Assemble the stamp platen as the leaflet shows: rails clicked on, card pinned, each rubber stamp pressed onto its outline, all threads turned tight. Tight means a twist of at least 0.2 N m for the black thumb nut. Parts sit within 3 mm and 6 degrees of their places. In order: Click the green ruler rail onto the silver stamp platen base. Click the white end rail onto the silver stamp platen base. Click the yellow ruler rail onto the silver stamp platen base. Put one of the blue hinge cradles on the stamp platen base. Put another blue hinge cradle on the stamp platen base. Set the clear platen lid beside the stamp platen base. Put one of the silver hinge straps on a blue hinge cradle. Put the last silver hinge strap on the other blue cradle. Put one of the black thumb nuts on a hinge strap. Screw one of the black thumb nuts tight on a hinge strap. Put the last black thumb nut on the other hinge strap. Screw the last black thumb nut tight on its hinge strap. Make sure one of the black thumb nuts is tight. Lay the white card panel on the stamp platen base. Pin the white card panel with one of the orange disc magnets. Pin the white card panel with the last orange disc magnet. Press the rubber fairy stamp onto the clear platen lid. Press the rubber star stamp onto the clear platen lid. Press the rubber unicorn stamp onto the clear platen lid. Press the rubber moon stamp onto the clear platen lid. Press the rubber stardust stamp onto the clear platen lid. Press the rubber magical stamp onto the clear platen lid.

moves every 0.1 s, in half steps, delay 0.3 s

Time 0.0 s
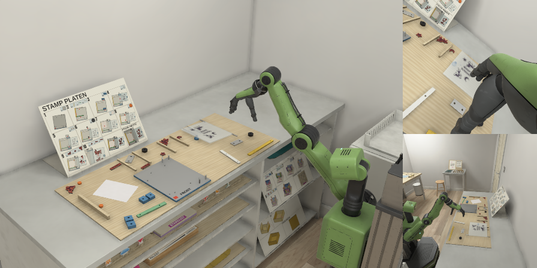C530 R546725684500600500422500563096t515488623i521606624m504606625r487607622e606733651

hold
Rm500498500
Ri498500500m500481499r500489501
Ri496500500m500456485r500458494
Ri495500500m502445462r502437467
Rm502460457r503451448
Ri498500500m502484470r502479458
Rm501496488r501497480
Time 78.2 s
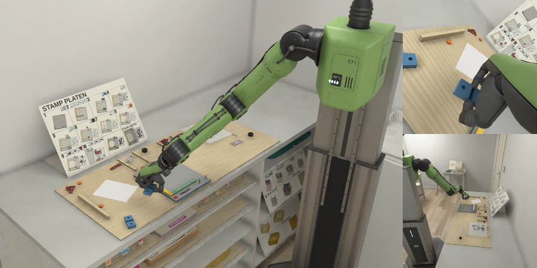C530 R456757602501600506410499544013t518527606i517566608m507545563r490543556e534688638

B500500436
B500500444
B500500455
B500500467
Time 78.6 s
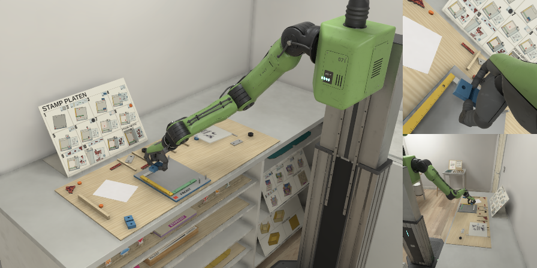C530 R461757639503600505422499562013t518527606i517566608m507545563r490543556e544688656

R499498498 B500500482
hold
R499498496
hold
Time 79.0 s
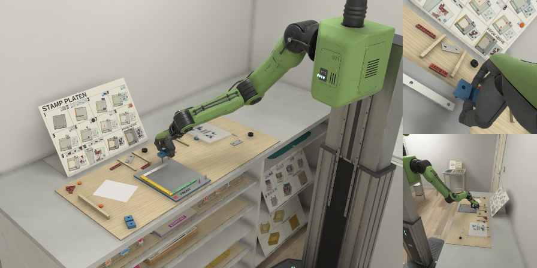C530 R467757659503600505430499572013t518527606i517566608m507545563r490543556e550688664

hold
hold
R499504502499498502500
R499508502497494505500
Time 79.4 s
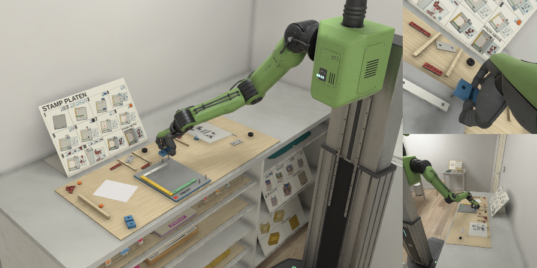C530 R467757658503600505430499572013t518527606i517566608m507545563r490543556e550688664

R499512502
R501510502
R500506500498500501500
hold
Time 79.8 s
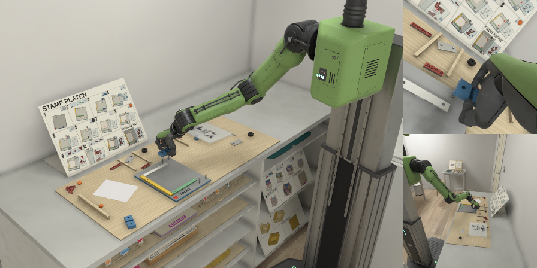C530 R466758659501600504428498570013t518527606i517566608m507545563r490543556e551688665

hold
hold
R500502500
R500504500
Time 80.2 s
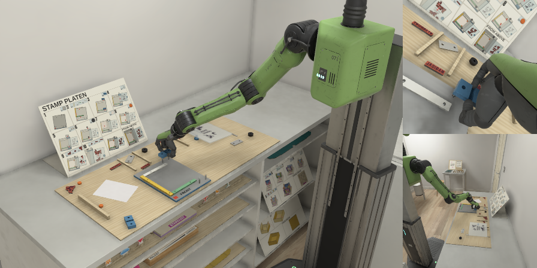C530 R466760659501600503428498570013t518527606i517566608m507545563r490543556e551689664

R499504498498500501500
R500504500
R500504500
R502504499
hold
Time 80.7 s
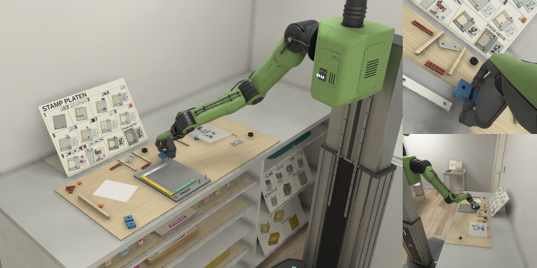C530 R466761659501600502428499570013t518527606i517566608m507545563r490543556e551689664

R500502500
R500502500
hold
hold
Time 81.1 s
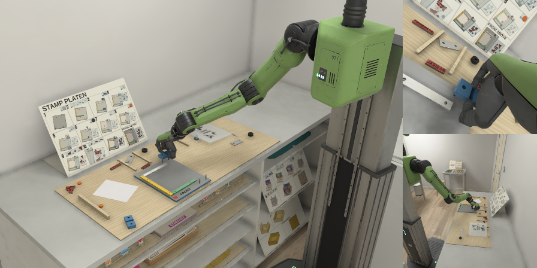C530 R466761659501600502428499570013t518527606i517566608m507545563r490543556e551689664

R500502500498500501500
R500508500
R502510499498500501500
R500510500
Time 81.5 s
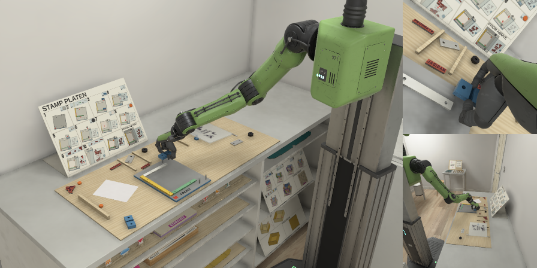C530 R466762659501600502428499570013t518527606i517566608m507545563r490543556e551689664

R502512499498500501500
R502514499
R502512499498500501500
R500510500
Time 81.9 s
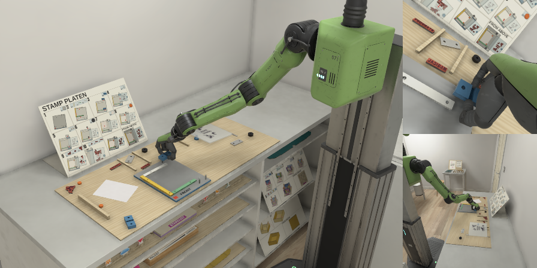C530 R466764659500600500428500570013t517527606i517566608m507545563r490543556e551689663

R502510499498498501500
R502510499
R502508499498500501500
hold
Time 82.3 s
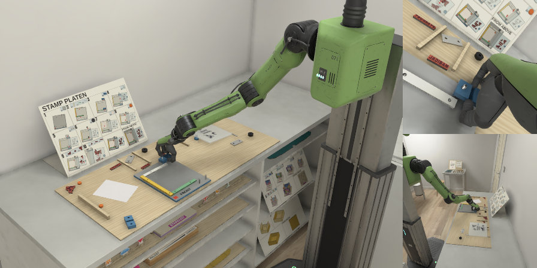C530 R466767659500600499428501569013t517527606i517566608m507545563r490543556e551690662

hold
Rt499503499i501494497
Rt500501500i500498499
Rt500499500i500501500
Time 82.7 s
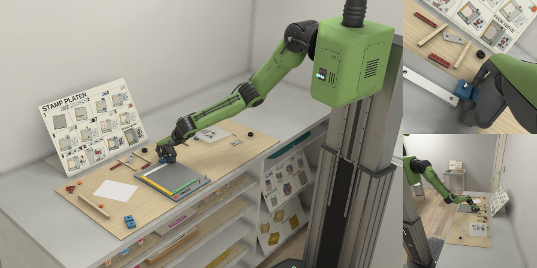C530 R466768659500600498428501569013t517527606i517566608m507545563r490543556e551690662

R500500500t500497500i500502500
Rt500496500i500503500
R500500500
Rm500500501
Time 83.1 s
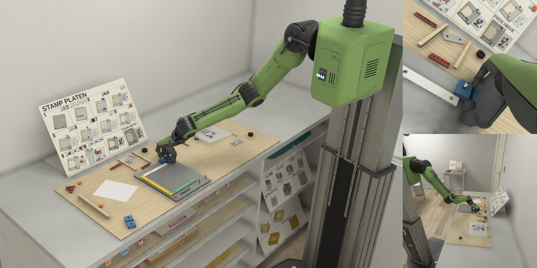C530 R466768659500600498428501569014t517527606i517567608m507545563r490543556e551690662

Ri500501500m500499505r500498505
Rm500498507r500497506
Rm500498508r500498508
Rm500500506
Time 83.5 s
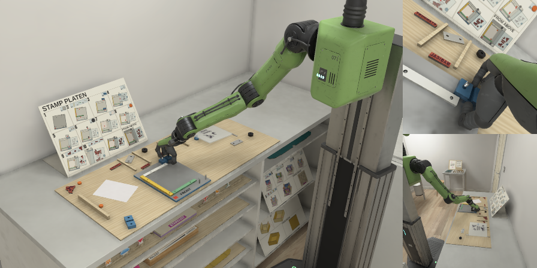C530 R466768659500600498428501569019t517523606i517570608m507545564r490543556e551690662

R500496500m499500503r500500503
R500492500502500499500m499501503
R500482500504500499500m500500502
R500474500506500498500r500500501
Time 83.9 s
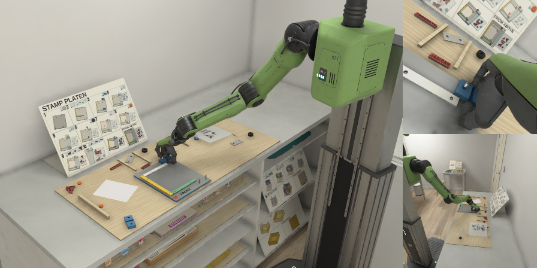C530 R466767659499600498428501569018t517523606i517570608m507543572r490540564e551690662

R502472499506500498500
R501474498504500499500
R499482498
hold
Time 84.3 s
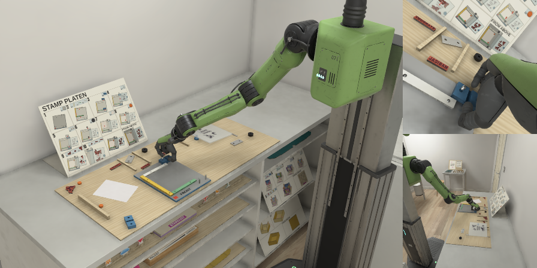C530 R466762659501600502428499569018t517523606i517570608m506543574r490540565e551689664

R500500500500500500500
hold
R499496498t500499500i500501500
R497480490502500499500
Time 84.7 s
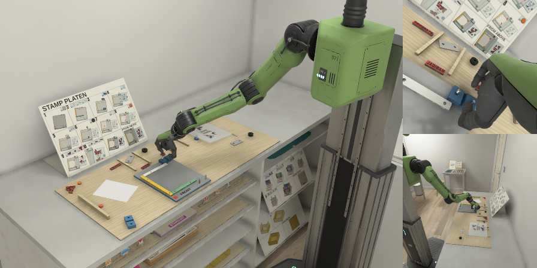C530 R466760659500600503428498569018t517523606i517570608m506543574r490540566e551689665

R494466477503496497500
R485478446500486494500
R476500413495476489500
R470508392492470488500
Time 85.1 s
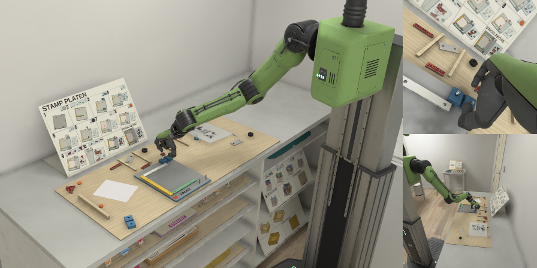C530 R466756657501600504427498568020t517522606i517571608m506543574r490540566e550688665

R467506382493466490500
R471500379493464491500
R473492379492464494500
R473484379493464496500
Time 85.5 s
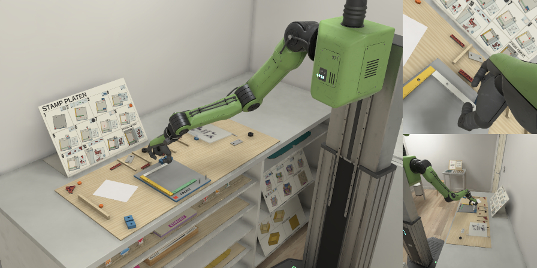C530 R459757632510600500413508548020t517522606i517571608m506543574r490540566e545692650

R473480379493464498500
R475476380496464499500
R477470380496462499500
R479464381497462503500
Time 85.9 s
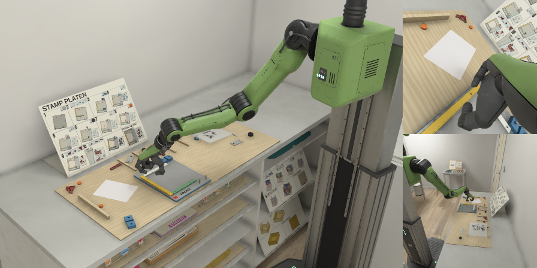C530 R454754609513599499404513526020t517522606i517571608m506543574r490540566e539692633

R482460383495464504500
R484456384497464505500
R487450385498464507500
R489446387498464509500
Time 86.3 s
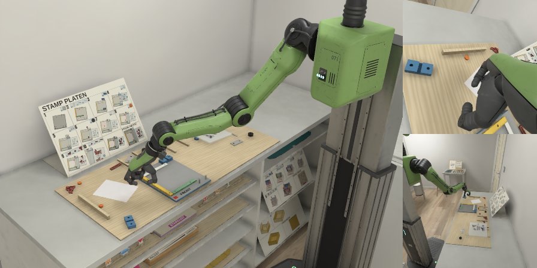C530 R449747584512599500401512498020t517522606i517571608m506543574r490540566e533688618

R492442388498464509500
R495440393499466511500
R499444405501468510500
R499452423500474508500
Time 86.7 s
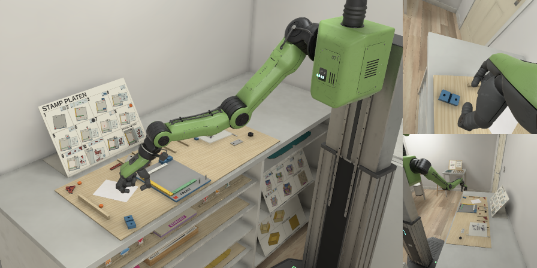C530 R446735559506600501405507470020t517522606i517571608m506543574r490540566e529682603

R500462442500480508500
R501480466
hold
R502500499500500500500
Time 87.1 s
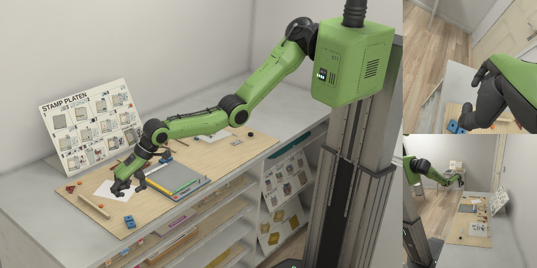C530 R445725542499600502412501452020t517522606i517571608m506543574r490540566e528675594

R502500499
B500500498
B500500489
R500500500 B500500472
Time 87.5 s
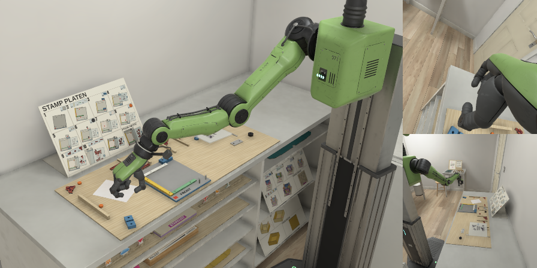C530 R445724541499600502413500451020t517522606i517571608m506543574r490540566e527675593

R499500504 B500500457
B500500454
B500500463
B500500481
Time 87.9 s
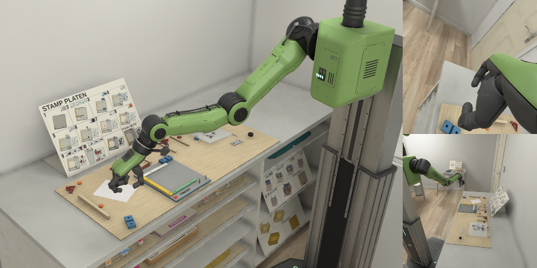C530 R441724554499600503410500457020t517522606i517571608m506543574r490540566e527675600

hold
R500500494
hold
hold
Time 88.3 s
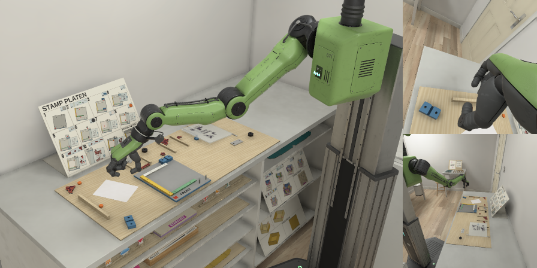C530 R439724568499600502407500464020t517522606i517571608m506543574r490540566e528675607

hold
R500502500
R501510498e500510500
R501524498e500526500
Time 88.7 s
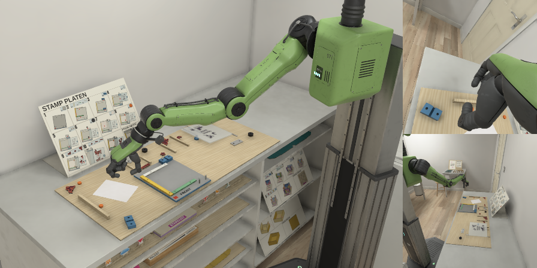C530 R439724567499600502407500463020t517522606i517571608m506543574r490540566e527675607

R500538500e500538500
R498548501e500542500
R500552500e500542500
R500546500e500542500
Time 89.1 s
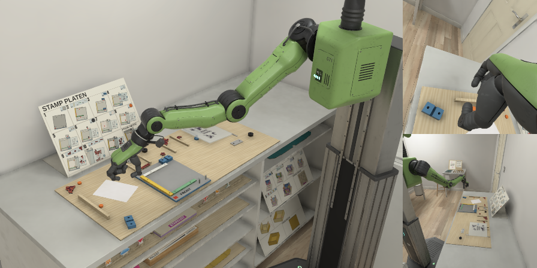C530 R439729567499600502407500463020t517522606i517571608m506543574r490540566e527679607

R499540498e500542500
R500542500e500544500
R500542500e500544500
R500542500e500544500
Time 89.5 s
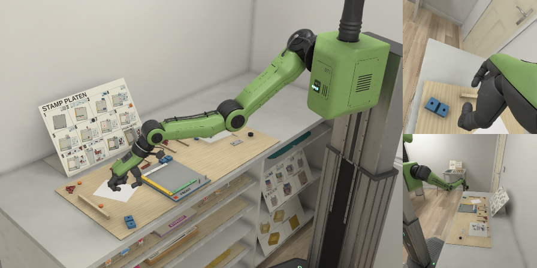C530 R439739567499600502407500463020t517522606i517571608m506543574r490540566e527689607

R500544500e500544500
R502544499e500544500
R502542499e500542500
R500538500e500540500
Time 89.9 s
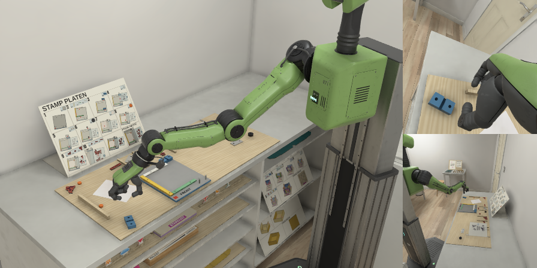C530 R439749567499600502407500463020t517522606i517571608m506543574r490540566e527698607

R500528500e500540500
R500512500e500526500
hold
R500500500
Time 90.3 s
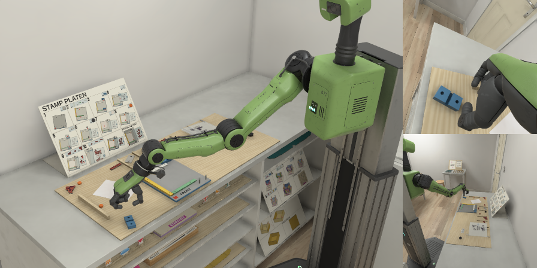C530 R439757567499600502407500463020t517522606i517571608m506543574r490540566e527707607

hold
hold
R502512493
R505524488498498499500
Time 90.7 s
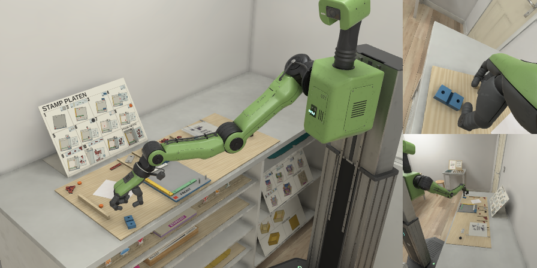C530 R439757567499600502407500463020t517522606i517571608m506543574r490540566e527708607

R506528486
R506528486
R506528486498498499500
R504526486
